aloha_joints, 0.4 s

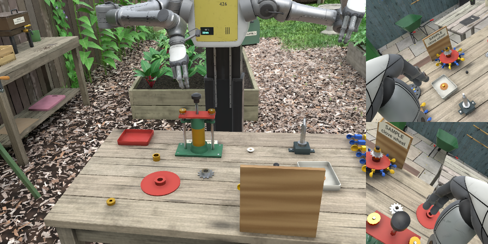R joints 80 50 -70 110 -121 71 -103, 588 -40 319, -2 13 -99, 99 13 -1, 66, tips 12 11 134, 26 92 135, 6 93 135, -11 44 71. L joints -19 72 54 126 95 -89 22, 399 542 451, -1 -21 -98, -100 5 0, 99, tips 9 6 134, 26 -108 136, 6 -110 135, -11 -44 71. Torso joints 841. Base. Camera 1781 307 754, -86 -27 -44, -26 96 -7
[-0.334, 1.256, 0.950, 2.197, 1.658, -1.554, 0.389, 0.95, 0.009, 0.006, 0.134, 0.026, -0.108, 0.136, 0.006, -0.110, 0.135, -0.011, -0.044, 0.071, 1.404, 0.879, -1.225, 1.922, -2.120, 1.241, -1.803, 0.63, 0.012, 0.011, 0.134, 0.026, 0.092, 0.135, 0.006, 0.093, 0.135, -0.011, 0.044, 0.071, 0.841, 0.000, 0.000, 0.000]

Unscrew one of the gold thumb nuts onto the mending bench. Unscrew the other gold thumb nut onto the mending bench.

[-0.290, 1.274, 0.769, 2.315, 1.572, -1.432, 0.548, 0.67, 0.012, -0.011, 0.134, 0.026, -0.096, 0.135, 0.006, -0.093, 0.135, -0.011, -0.044, 0.071, 1.222, 1.020, -1.241, 1.856, -2.099, 0.916, -2.025, 0.36, 0.013, 0.028, 0.133, 0.026, 0.079, 0.135, 0.006, 0.080, 0.134, -0.011, 0.044, 0.070, 0.841, 0.000, 0.000, 0.000]
